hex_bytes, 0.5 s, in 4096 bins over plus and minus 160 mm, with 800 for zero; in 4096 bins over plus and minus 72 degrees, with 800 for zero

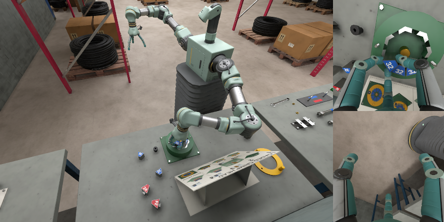R -270 548 1305, 0 100 0, 42 0 -91, 142, tips 0 -82 147, 71 41 147, -71 41 147. L 59 766 457, -14 99 -3, 44 9 89, 26, tips 0 26 148, 15 -10 147, -15 -10 147. Base. Camera 1702, 0 73 69, 100 0 0

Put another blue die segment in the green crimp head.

8057FB8018008008000008008008008008008008008008007FA80B83B800800800EC9800800800800800800800800800800800800
